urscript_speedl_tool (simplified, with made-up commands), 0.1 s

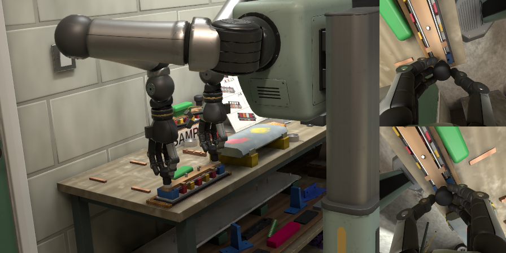R 47 488 1639, -1 100 0, -47 0 88, 32, tips 0 -23 144, 23 18 145, 0 27 147, -23 18 145. L -95 488 1455, 0 100 0, 49 0 -87, 32, tips 0 24 145, 23 -19 146, 0 -26 147, -23 -18 146. Base. Camera 585, -2 25 97, 100 6 0

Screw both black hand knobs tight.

right: speedl(in_tool([0.000, 0.000, 0.000, 0.04, -0.06, 1.99]), a=5)
right: rq_move(221)
right: set_thumb([0.000, 0.000, 0.000])
right: set_index([0.000, 0.000, 0.000])
right: set_middle([0.000, -0.009, -0.009])
right: set_ring([0.000, -0.009, -0.004])
left: speedl(in_tool([-0.007, -0.005, 0.002, -0.01, 0.00, 1.98]), a=5)
left: rq_move(221)
left: set_thumb([0.000, -0.013, -0.003])
left: set_index([0.000, 0.014, -0.008])
left: set_middle([0.000, 0.014, -0.002])
left: set_ring([0.000, 0.012, -0.008])
set_base([0.000, 0.000, 0.00])
